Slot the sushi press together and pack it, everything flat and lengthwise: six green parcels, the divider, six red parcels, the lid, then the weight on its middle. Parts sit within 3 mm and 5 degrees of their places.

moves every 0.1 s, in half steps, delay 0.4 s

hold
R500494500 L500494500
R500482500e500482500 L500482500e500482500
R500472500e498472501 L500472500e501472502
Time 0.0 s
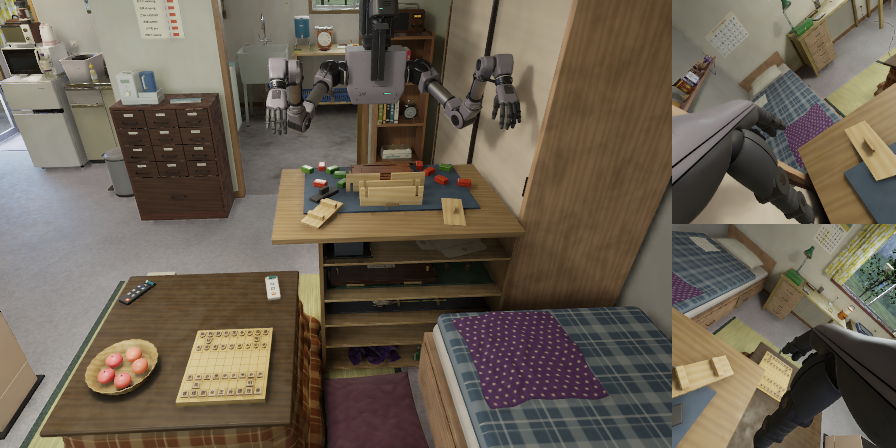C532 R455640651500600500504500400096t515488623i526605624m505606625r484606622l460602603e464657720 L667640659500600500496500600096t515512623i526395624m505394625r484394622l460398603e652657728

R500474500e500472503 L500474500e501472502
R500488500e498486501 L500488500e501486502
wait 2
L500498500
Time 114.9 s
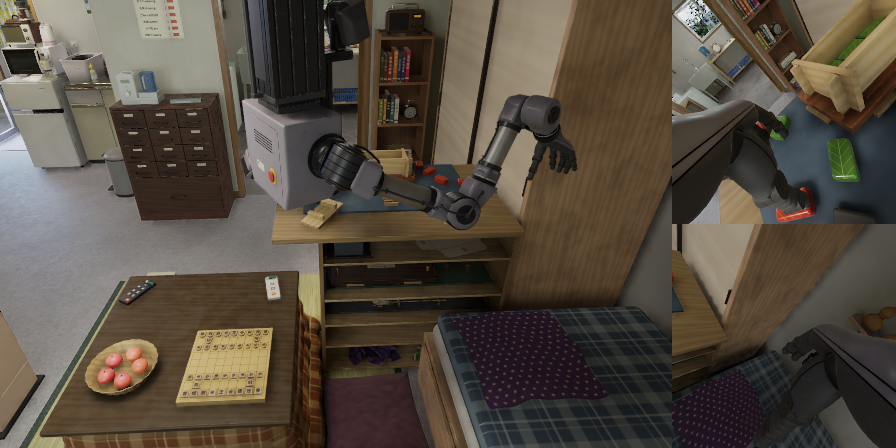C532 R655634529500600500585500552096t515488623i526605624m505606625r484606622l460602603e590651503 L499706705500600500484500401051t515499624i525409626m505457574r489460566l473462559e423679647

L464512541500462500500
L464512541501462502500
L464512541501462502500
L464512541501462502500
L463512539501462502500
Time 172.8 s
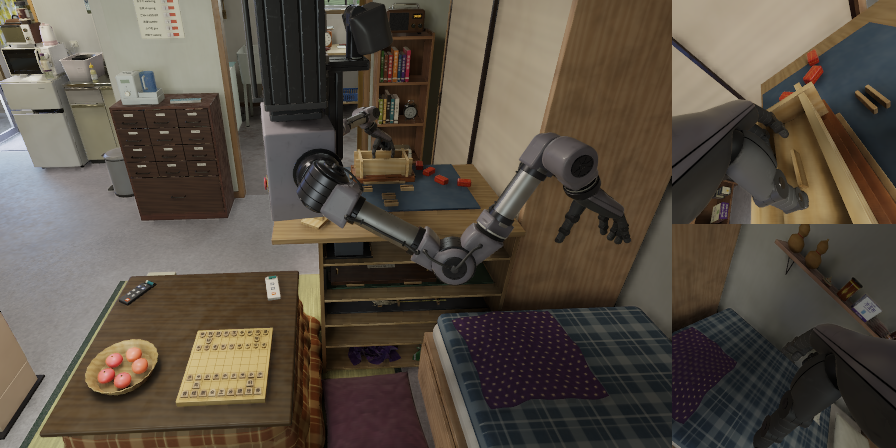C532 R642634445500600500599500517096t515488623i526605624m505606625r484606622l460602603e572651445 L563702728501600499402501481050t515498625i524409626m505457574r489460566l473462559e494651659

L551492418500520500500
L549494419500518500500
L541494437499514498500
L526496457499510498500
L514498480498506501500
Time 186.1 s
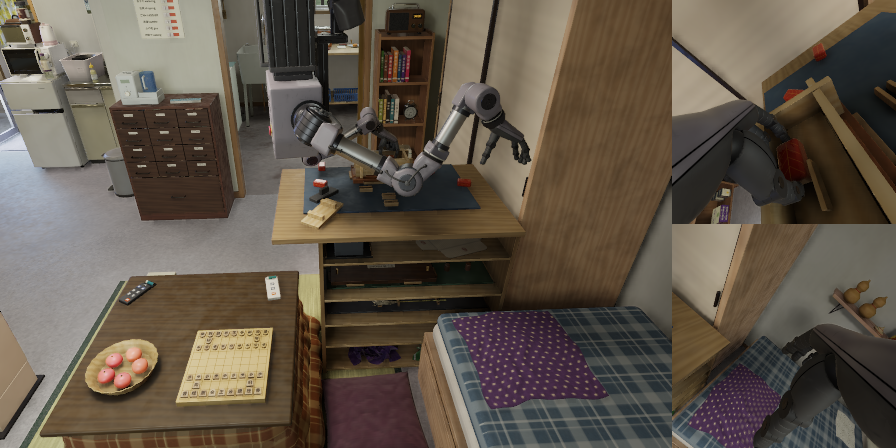C532 R632634552500600500599500517096t515488623i526605624m505606625r484606622l460602603e562651552 L570707735500600500402499482034t514488625i523421626m505456567r488458559l473461554e476696718

L494490500501504473500m500500506r500501505l500501504
L492488499501504467500t500501500r500501504l500500503
L492490499500502469500m500500502
L496494498499500480500r500500502
Lr500500501
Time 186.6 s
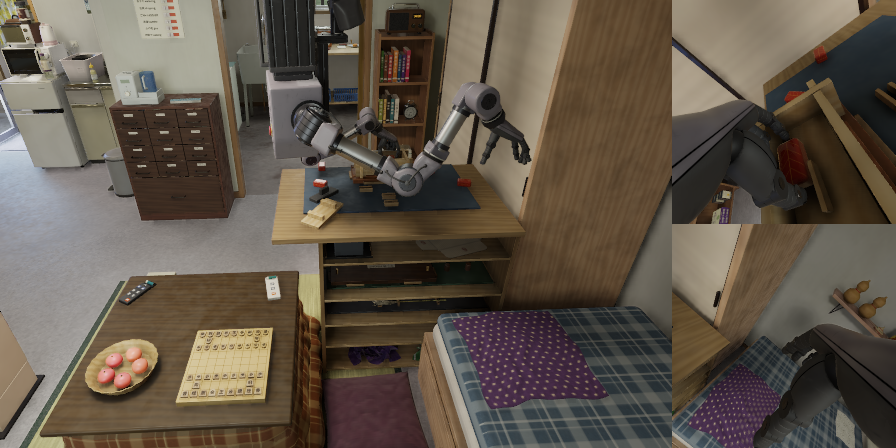C532 R632634552500600500599500517096t515488623i526605624m505606625r484606622l460602603e562651552 L570706735504600500402504482045t515495625i524413626m505457570r489459561l473462556e473696719

hold
hold
hold
hold
L500500503502500493500t500498500i500504500
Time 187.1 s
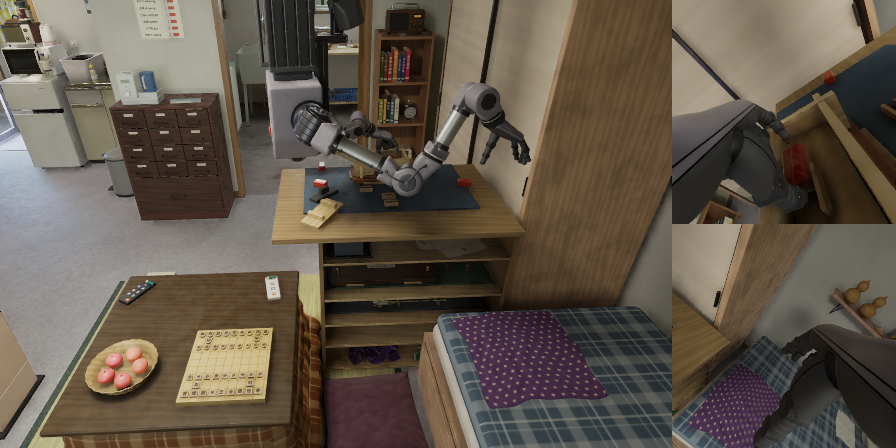C532 R632634552500600500599500517096t515488623i526605624m505606625r484606622l460602603e562651552 L569704735524597500404524484047t515496625i524412626m505457574r489460566l473462559e459694724

L498500504502500487500t500495500i499508500
L497500503501500486500t500491500i499510500
L503498500501500486500t500490500i499511500
L504500499501500489500t500491500i499510500
L504500499501500492500t500492500i500505500
L506500500500500494500t500492500i500504500
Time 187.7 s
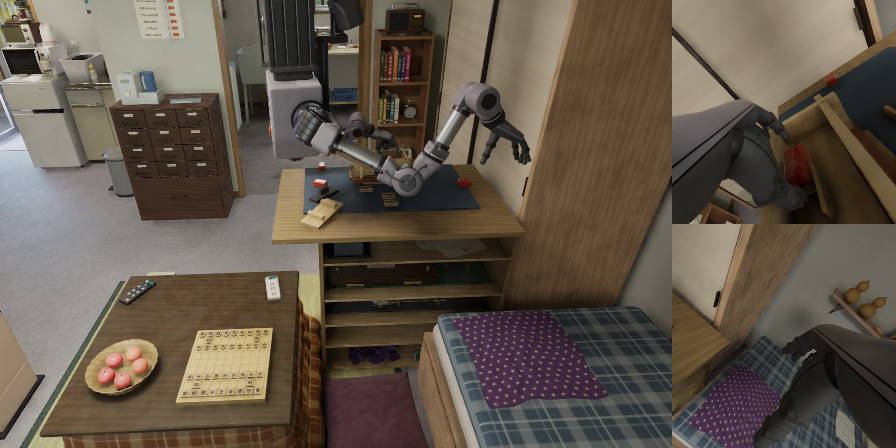C532 R632634552500600500599500517096t515488623i526605624m505606625r484606622l460602603e562651552 L570704735529596501405528484043t515494625i524416626m505457574r489460566l473462559e457693725

L507502499t500501500i500503500
L509502498t500498499i499507499m500500497r500500497l500500498
L509502498t500498500i500501500m500500501r500500501l500501500
L507502499t500496500i500501500m500500501r500500501
L507502499t501493499i500503499m500500499r500500499l500500499
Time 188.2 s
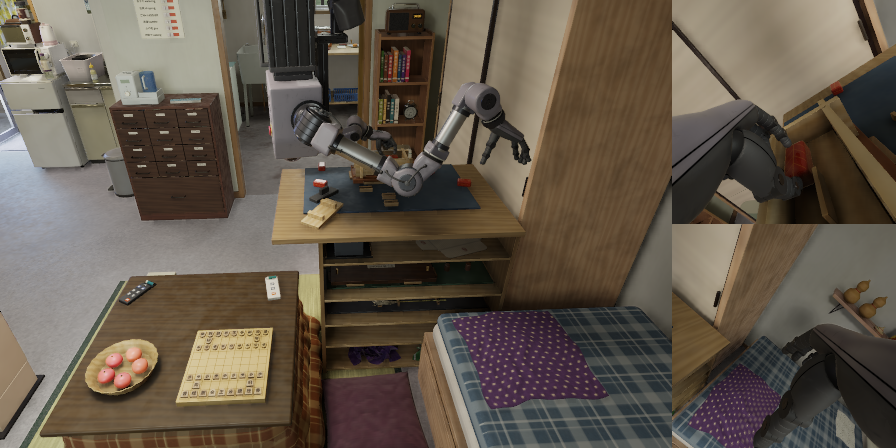C532 R632634552500600500599500517096t515488623i526605624m505606625r484606622l460602603e562651552 L571703735537593502408537484024t515482625i523428626m505457574r489460566l473462559e453693724

L506502500t500498500i500498500m500500501r500500501l500500501
L506502500m500500501r500500501
Lr500500501l500500501
L506500500
hold
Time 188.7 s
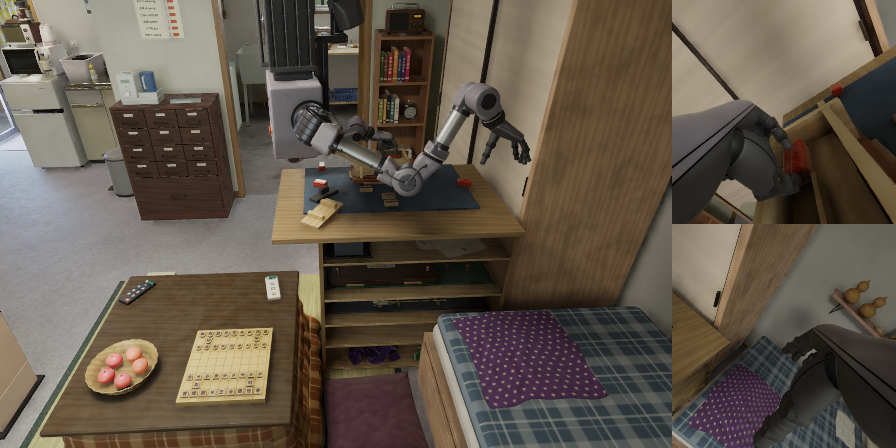C532 R632634552500600500599500517096t515488623i526605624m505606625r484606622l460602603e562651552 L573704735538593502409537484018t515478624i522432625m505457574r489460566l473463559e456695722

hold
hold
L489488499t500502500i500498500
L480470498500498500500t500505500i501495500
L487446500498494501500t500508500i501492500
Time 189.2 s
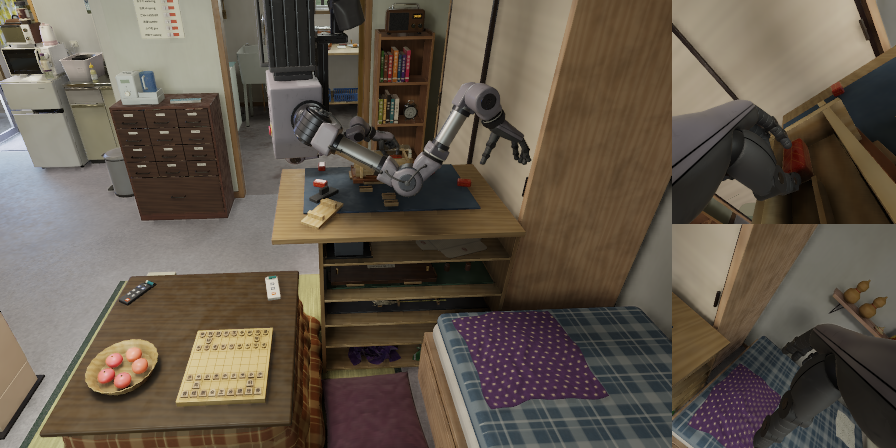C532 R632634552500600500599500517096t515488623i526605624m505606625r484606622l460602603e562651552 L574704735538593502409537484019t515478625i523430625m505457575r489460566l473463559e458695721

L503430503500488503500t500510500i501490500
L521444509500478506500t500511500i501489500
L532472510499470508500t500512500i501489500
L539492509498464510500t500510500i501490500
L539502509498462510500
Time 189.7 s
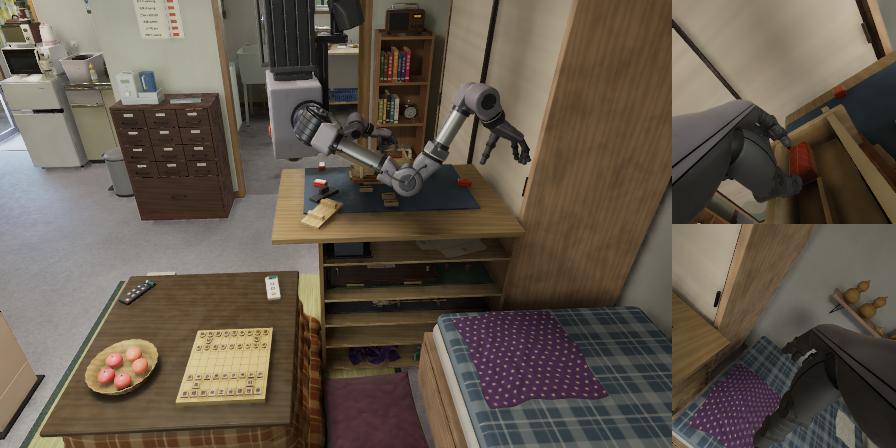C532 R632634552500600500599500517096t515488623i526605624m505606625r484606622l460602603e562651552 L571698735537593502409537482026t515482625i523425625m505457575r489460566l473463559e456693725

L537506510496464511500
L539508512496464511500
L540508510498464510500
L537510510498464510500
L539508512495464510500
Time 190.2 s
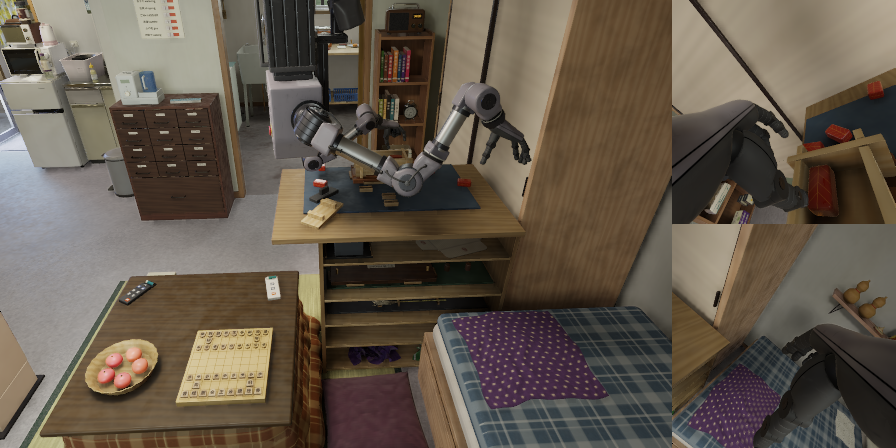C532 R632634552500600500599500517096t515488623i526605624m505606625r484606622l460602603e562651552 L579690738529595509415530457049t515498625i525409625m505457575r489460566l473463559e480699707

L540508513494464508500
L539508512494464508500
L537510513495464507500
L537510513495464507500
L537514513492464506500
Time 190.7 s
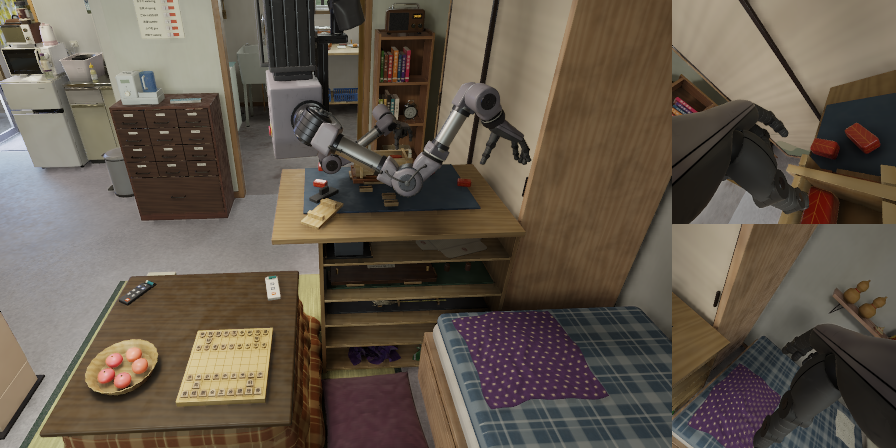C532 R632634552500600500599500517096t515488623i526605624m505606625r484606622l460602603e562651552 L589692741517598512432520430051t515499625i525408625m505457575r489460566l473463559e501696695

L537518513491466505500
L536522514493466504500
L536530514493464504500
L537540513490464503500
L533556511491468502500
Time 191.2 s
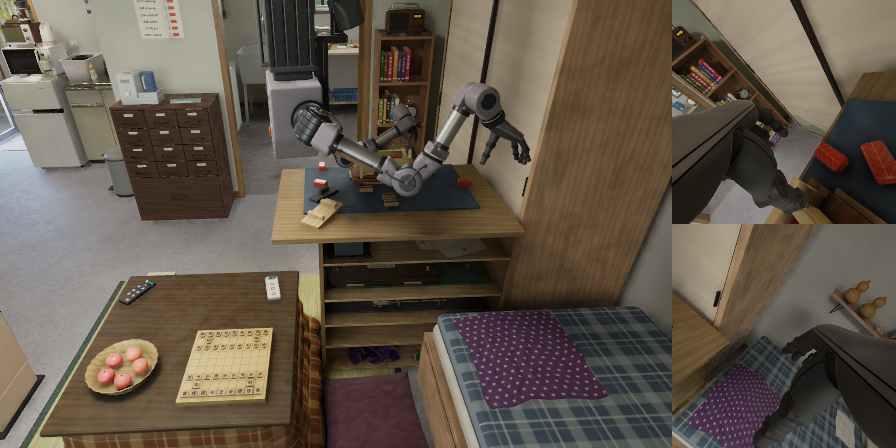C532 R632634552500600500599500517096t515488623i526605624m505606625r484606622l460602603e562651552 L599695745506599510459511410051t515499625i525408625m505457575r489460566l473463559e517687694

L529572512493472501500
L516564507496482501500
L505546503
L501524502
L500510500
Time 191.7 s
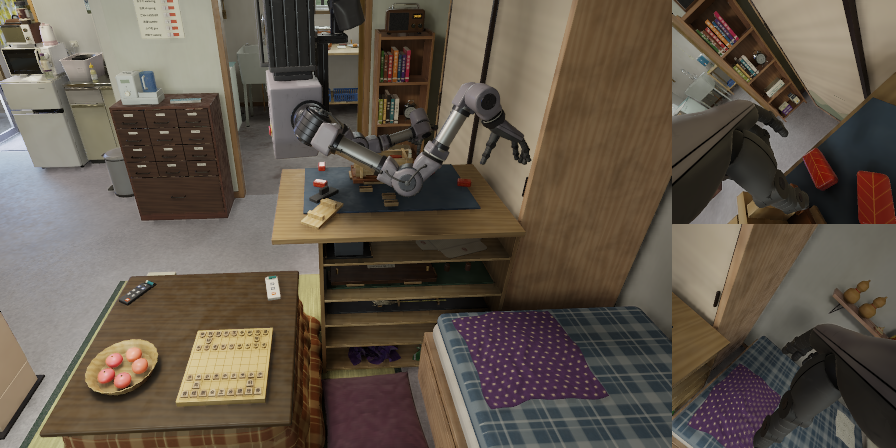C532 R632634552500600500599500517096t515488623i526605624m505606625r484606622l460602603e562651552 L608705748501600502490502401051t515499625i525408625m505457575r489460566l473463559e530676697

L500500500
hold
L500502500i500503500
L500518500500496500500t500496500i499506500
L500534500500494500500
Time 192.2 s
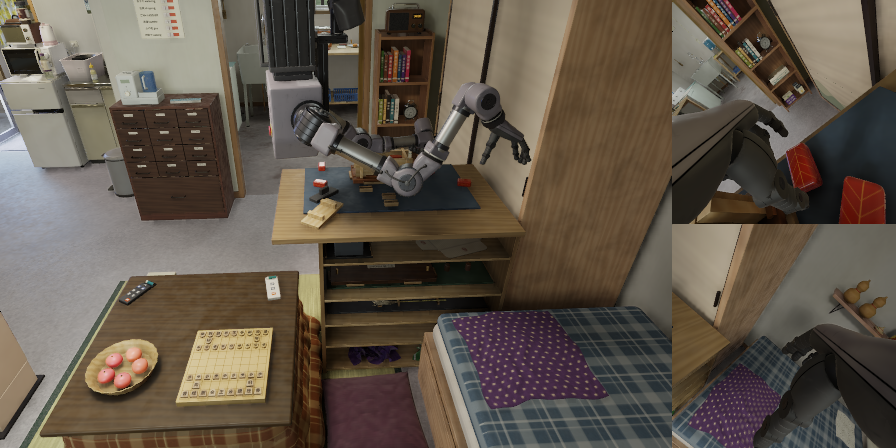C532 R632634552500600500599500517096t515488623i526605624m505606625r484606622l460602603e562651552 L611716749500600500498500400051t515499625i525408625m505457575r489460566l473463559e533673698

L499534498i499506500
L500522500500498500500t500496500i499506500
L500510500i499505500
Lt500497500i499505500
Lt500497500i500501500
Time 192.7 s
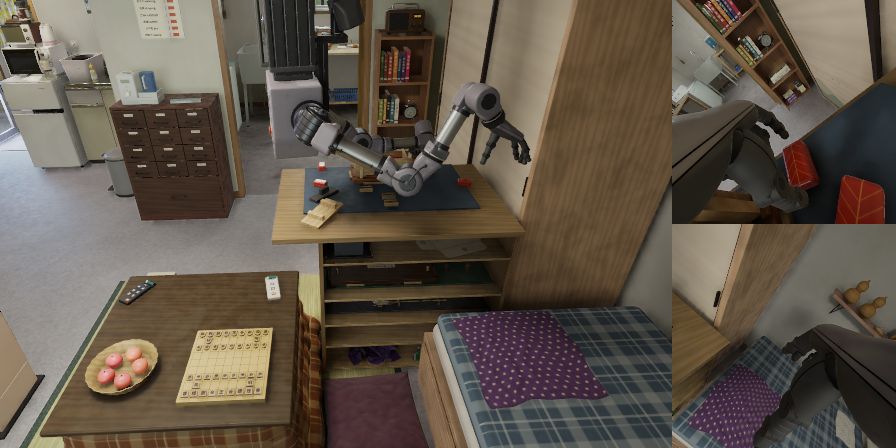C532 R632634552500600500599500517096t515488623i526605624m505606625r484606622l460602603e562651552 L611720749500600500500500400046t515496625i524413625m505457575r489460566l473463559e533673698

Lt500498500i500503500m500500499
Lt500496500i499505500m500500497r500500497l500500498
hold
Lt501495500i500506500m500500497r500500497l500500497
Lm500500497r500500497
Lt501494500m500500497l500500498
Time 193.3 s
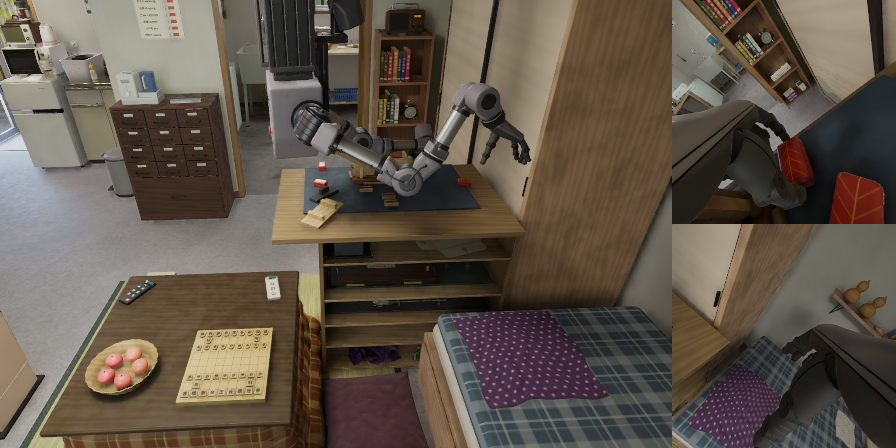C532 R632634552500600500599500517096t515488623i526605624m505606625r484606622l460602603e562651552 L611722749500600500501500400039t515493625i524419625m505457574r489460566l473463559e533672698

Li499506499m500500497r500499497l500499498
Lt500494500m500500497
hold
hold
L501490502500506500500
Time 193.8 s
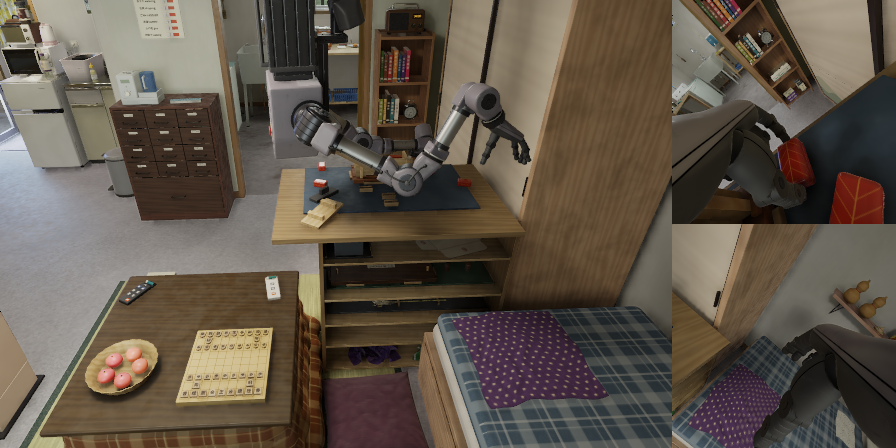C532 R632634552500600500599500517096t515488623i526605624m505606625r484606622l460602603e562651552 L611722749500600500501500400037t515491625i523421626m505457569r489460561l473462555e533672698

L503478503500512500500
L504462507500522500500
L505448509500530500500
L506438510500536500500
L506436510500536500500
L506438510500536500500
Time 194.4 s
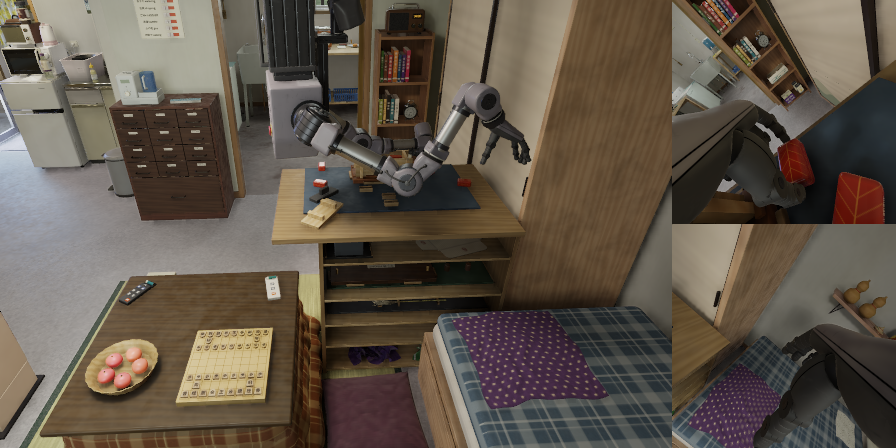C532 R632634552500600500599500517096t515488623i526605624m505606625r484606622l460602603e562651552 L611720749500600500497500400036t514491625i523422625m505457567r488459559l473462554e532673698

L506440510500536500500
L506438510498536501500
L506442510498534501500
L506456508499524498500
L503472503499516498500t501494500i500505500m500499500l500499499
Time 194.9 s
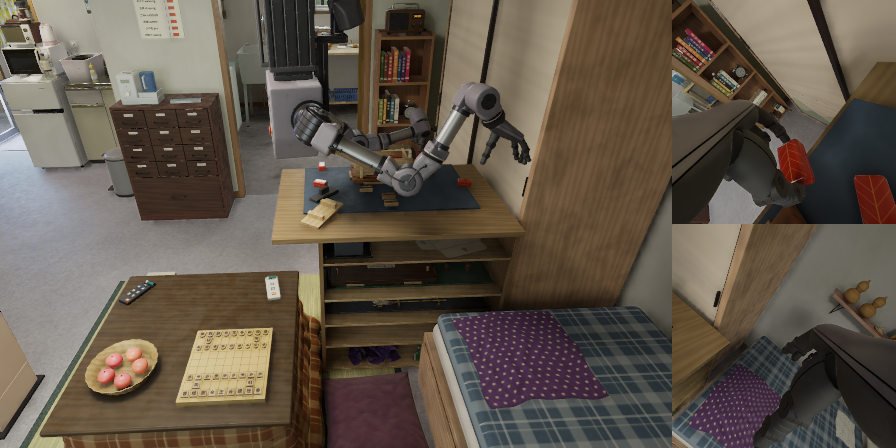C532 R632634552500600500599500517096t515488623i526605624m505606625r484606622l460602603e562651552 L612705752500600501466501406035t515490625i523423625m505457566r488459559l473462554e529676701

L501486502500508500500
hold
hold
hold
L500500500
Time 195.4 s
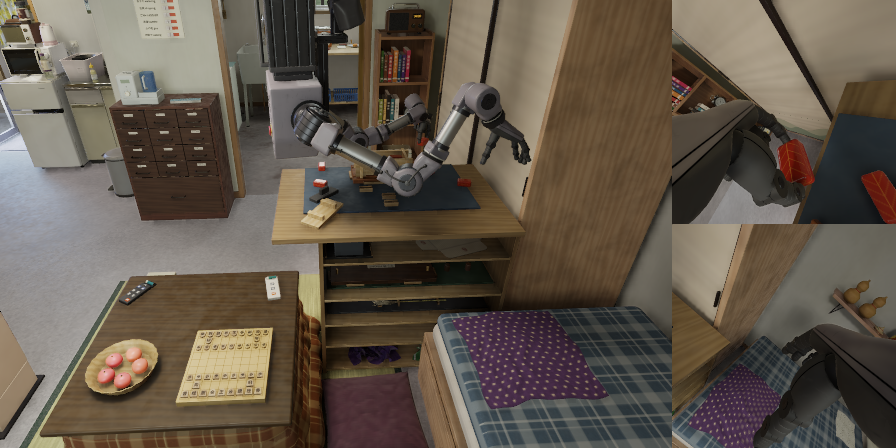C532 R632634552500600500599500517096t515488623i526605624m505606625r484606622l460602603e562651552 L614692754500600500442500419035t515490625i523423625m505456566r488459559l473461554e529674706

B494500499
Li499506499 B484501496
B472502493
B462503491
B453503489
B445504488
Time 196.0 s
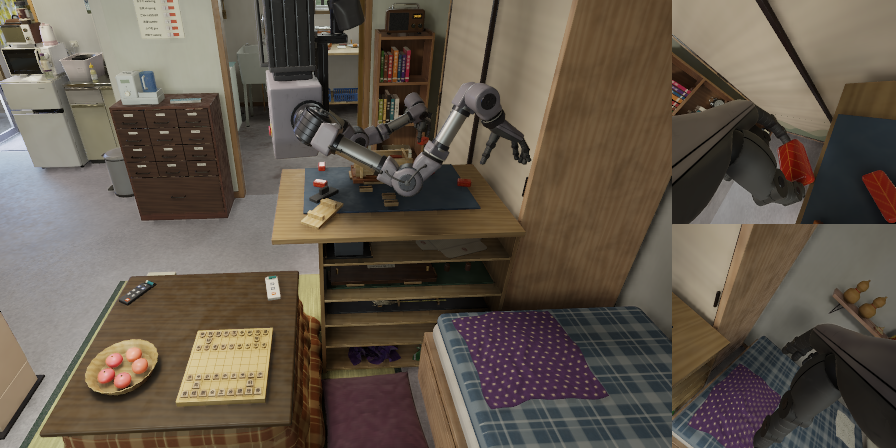C532 R632634552500600500599500517096t515488623i526605624m505606625r484606622l460602603e561651552 L614691754500600500441500419034t515489625i523423626m505456566r488459559l472461553e529674706

B439505486
B435505485
B435505485
B435505485
B437505485
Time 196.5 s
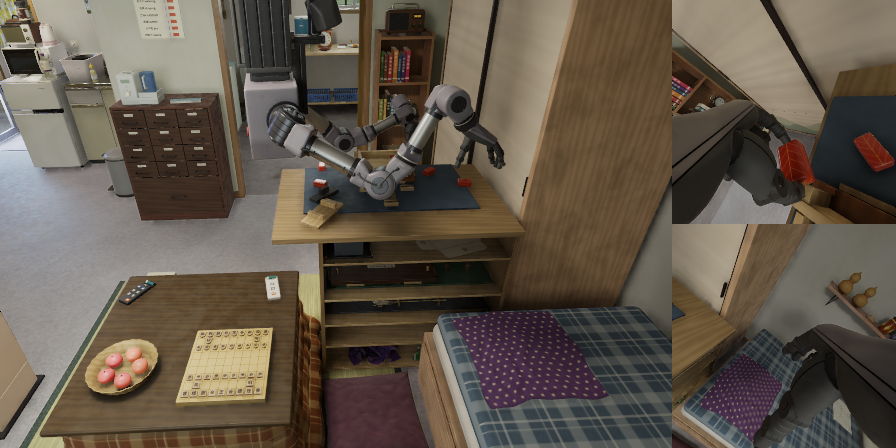C532 R607634544500600500599500514096t515488623i526605624m505606625r484606622l460602603e537651547 L596691746500600500439500421034t515489625i523424625m505456566r488459559l472461553e510674702

B443505487
Lt500494499 B449504488
B457503490
B466503492
B476502494
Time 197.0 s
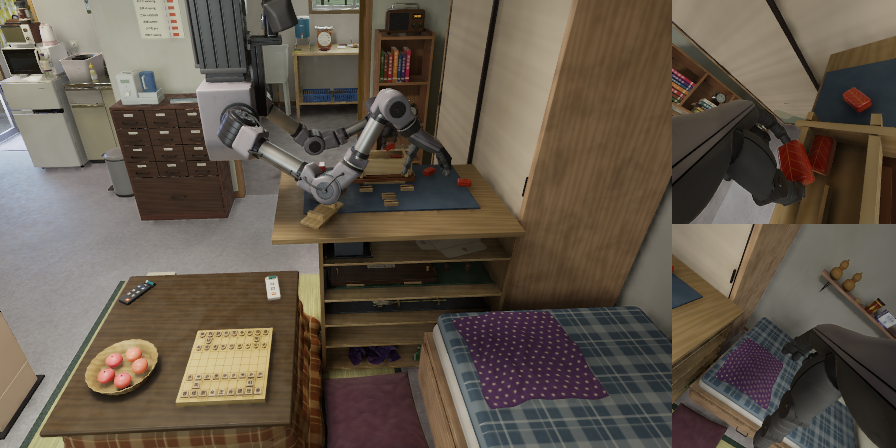C532 R566635533500600500600500508096t515488623i526605624m505606625r484606622l460602603e497651540 L567691736500600500434500425034t515489625i523424625m505456566r488459559l472461553e479674696

B487501497
hold
hold
hold
hold
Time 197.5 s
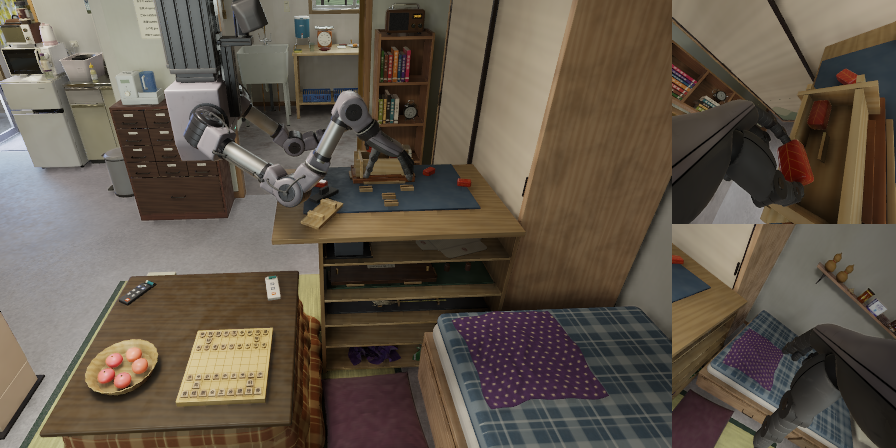C532 R542634528500600500600500505096t515488623i526605624m505606625r484606622l460602603e471651537 L550691731500600500432500427033t514489624i523424625m505456566r488459559l472461553e459674694

hold
L501500502500506500500
L503500503500512500500
L504502505500522500500
L505502506500530500500
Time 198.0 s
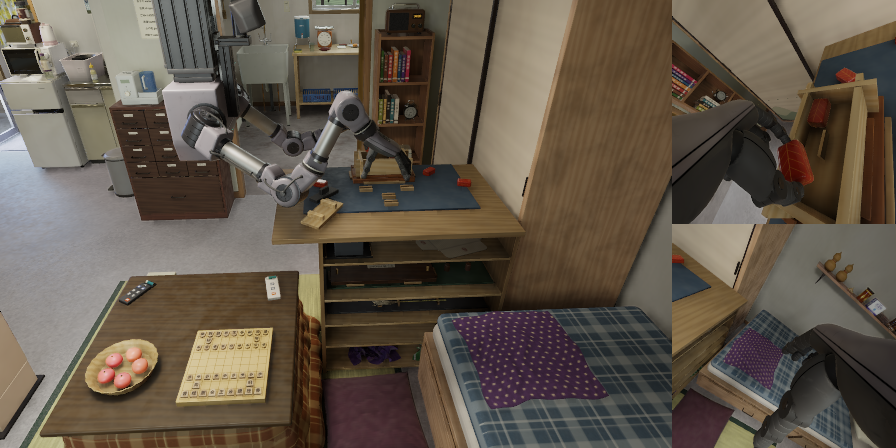C532 R540634528500600500600500504096t515488623i526605624m505606625r484606622l460602603e471651537 L548691731500600500431500427033t514488624i523424625m505456566r488459559l472461553e458674694

L505504509500536500500
L506502510500536500500
L506502510500536500500
L506502508499536498500
L506504508499536498500
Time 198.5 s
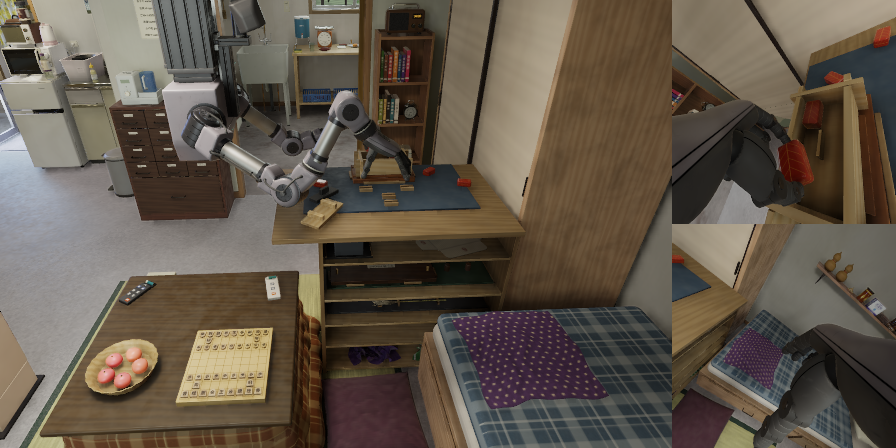C532 R540634528500600500600500504096t515488623i526605624m505606625r484606622l460602603e471651537 L549691731500600500423500436033t514488624i523424625m505456566r488459559l472461553e457675697

L506504508500534500500
L505500506500524500500
L503500503500516500500
hold
hold
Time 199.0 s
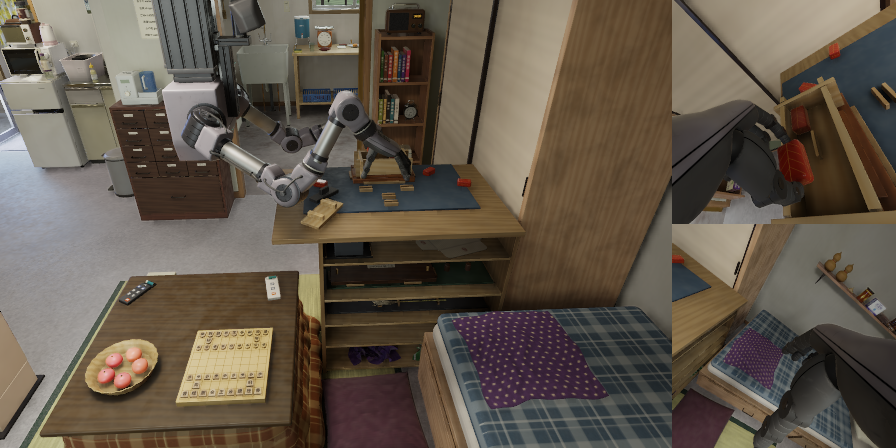C532 R540634528500600500600500504096t515488623i526605624m505606625r484606622l460602603e471651537 L551693734500600500405500470033t514488624i523424625m505456566r488459559l472461553e456674705

L500512500
L500528500497498500500
L500546500
L500554500
L500548500
